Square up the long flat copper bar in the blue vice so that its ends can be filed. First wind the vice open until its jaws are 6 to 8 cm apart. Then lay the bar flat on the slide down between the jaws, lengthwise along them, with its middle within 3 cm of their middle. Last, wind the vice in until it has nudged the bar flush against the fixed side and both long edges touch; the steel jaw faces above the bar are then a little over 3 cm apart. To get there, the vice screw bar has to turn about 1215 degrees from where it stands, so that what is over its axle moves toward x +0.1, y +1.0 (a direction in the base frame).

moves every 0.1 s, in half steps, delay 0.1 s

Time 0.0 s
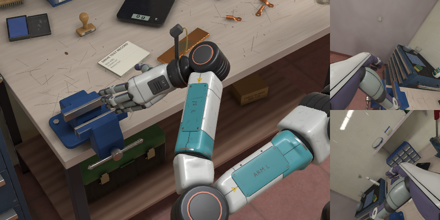C545 R533660543405509469470513594093t515490622i521603619m504605623r487605619l472601598e635684590 L476712483439551560567493574093t515510622i521397619m504395623r487394619l472398598e518718398

hold
Lm500501500
Li498500500m500515501r500508502l500502501
Li496500500m500539494r500536501l501519507
Li495500500m501558477r501558485l504543503
Lm502552465r503562465l509561482
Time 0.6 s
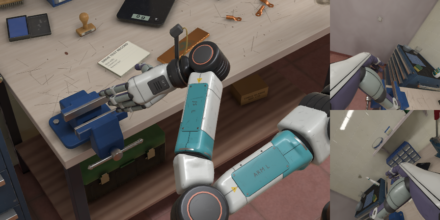C545 R533660543405509469470513594093t515490622i521603619m504605623r487605619l472601598e635684590 L476712483439551561567493574087t515510622i519397619m504421622r487415622l472408603e518718398

Lm502531470r504541461l509550468
Li499500500m501512483r503518471l507528470
Lm501504493r501503488l503508483
Lr500501495
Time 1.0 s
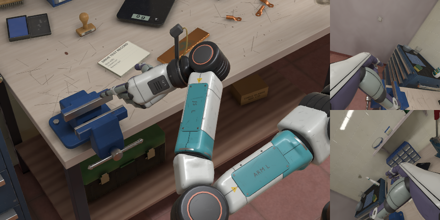C545 R533660543405509469470513594093t515490622i521603619m504605623r487605619l472601598e635684590 L476712483439551561567493574065t515510622i516397619m506463589r491468582l481467575e518718398

L496504497497508495500
L489512492494520489500r500501497l501500498
R500498498 L482520486491532484500
L479524482490542486500
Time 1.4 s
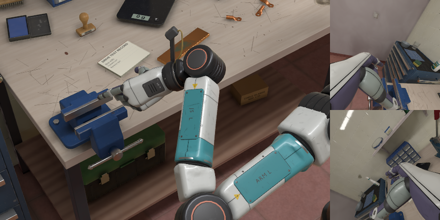C545 R533660543405509469470513594093t515490622i521603619m504605623r487605619l472601598e635684590 L475715481452558566576490564065t515510622i516397619m506464587r491468579l482468571e522727396

L479528480492548490500
L479532480493550495500
L481536480496550501500e550564485
L486538479497548507500
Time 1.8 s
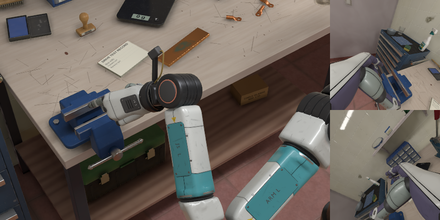C545 R533660543405509469470513594093t515490622i521603619m504605623r487605619l472601598e635684590 L471721478478563575592488536065t515510622i516397619m506464587r491468578l482468570e529740394

L488540477497544516500
L490540480500542520500
L492542480501538525500
L494542480501534529500
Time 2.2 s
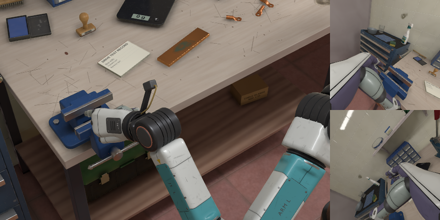C545 R533660543405509469470513594093t515490622i521603619m504605623r487605619l472601598e635684590 L469731473498562578600503500065t515510622i516397619m506464587r491468578l482468570e543755392

L496542481502532533500
L497542483501528535500
L497544485501524535500
L499542485503520537500
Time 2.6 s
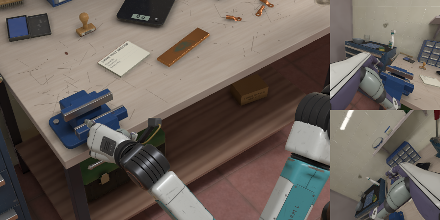C545 R533660543405509469470513594093t515490622i521603619m504605623r487605619l472601598e635684590 L468739469499561579595525481065t515510622i516397619m506464587r491468578l482468570e550763393

L501542486503516539500
L501544486501514539500
L500544488501510539500
L502544490500508541500
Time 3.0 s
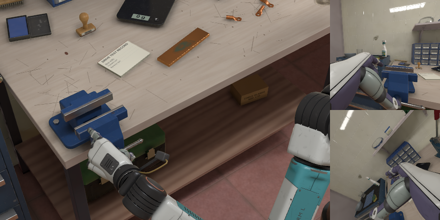C545 R533660543405509469470513594093t515490622i521603619m504605623r487605619l472601598e635684590 L468750466490558581579555471065t515510622i516397619m506464587r491468578l482468570e560775401

L502544490500506541500
L502544490500504543500
L502546492500502545500
L502546492502500545500
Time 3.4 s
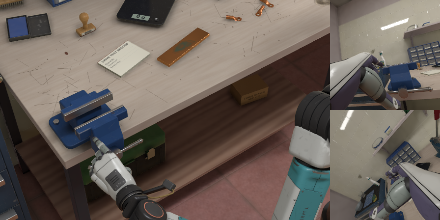C545 R533660543405509469470513594093t515490622i521603619m504605623r487605619l472601598e635684590 L468759464476553582559575469065t515510622i516397619m506464587r491468578l482468570e565782409

L503548493500498545500
L503548493500496545500
L503544493500496543500
L501538494499494538500
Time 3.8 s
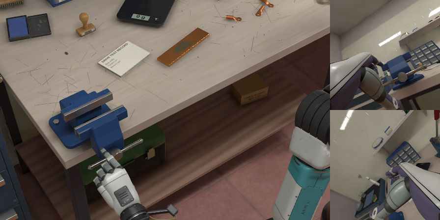C545 R533660543405509469470513594093t515490622i521603619m504605623r487605619l472601598e635684590 L468769463459541581531590471065t515510622i516397619m506464587r491468578l482468570e569790424

L500524498499494524500
L502510500500498510500
hold
L500498498
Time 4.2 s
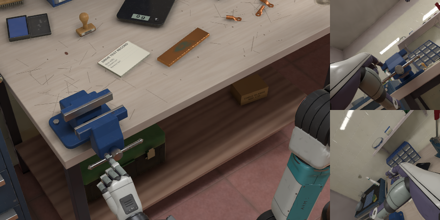C545 R533660543405509469470513594093t515490622i521603619m504605623r487605619l472601598e635684590 L468774462450534580518594471065t515510622i516397619m506464587r491468578l482468570e570792431

hold
hold
L488506512
L473512523
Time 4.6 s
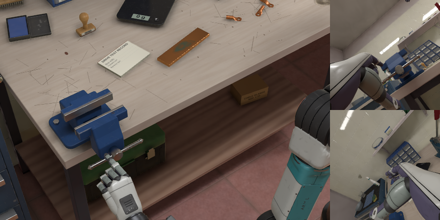C545 R533660543405509469470513594093t515490622i521603619m504605623r487605619l472601598e635684590 L467774462451534580518594471065t515510622i516397619m506464587r491468578l482468570e570792431

L468512527
L471514523
L480522510
L486536499
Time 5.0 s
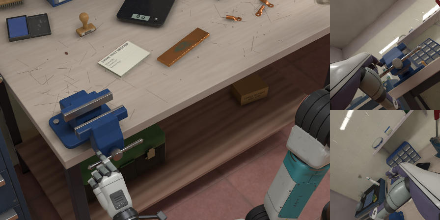C545 R533660543405509469470513594093t515490622i521603619m504605623r487605619l472601598e635684590 L460778468451534580518594471065t515510622i516397619m506464587r491468578l482468570e563791435

L494552497
L507566503
L529574518
L552574535i501508504
